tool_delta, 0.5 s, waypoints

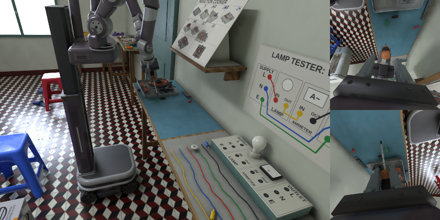R -53 410 1133, 19 90 40, -96 25 -12, 26. L -93 297 1201, 27 87 -42, 96 -25 10, 54. Base. Camera 603, 2 49 87, 100 -5 0

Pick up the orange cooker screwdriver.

R505500499500500500490 L496501503500501500500 B500510500
